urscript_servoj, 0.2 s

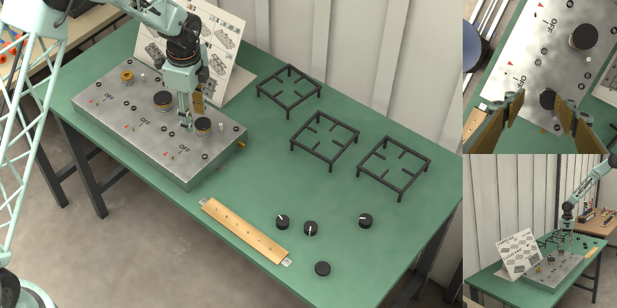R joints -10 38 105 1 36 78, 776 134 148, 1 2 -100, 93 36 1, 66. Torso joints 147. Camera 22 -810 1435, 43 46 -78, 67 -74 -6
servoj([-0.1710, 0.6687, 1.8351, 0.0236, 0.6266, 1.3580])
rq_move(159)
set_torso([0.147])

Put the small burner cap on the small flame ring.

servoj([-0.1066, 0.6646, 1.8744, 0.0021, 0.5996, 1.3117])
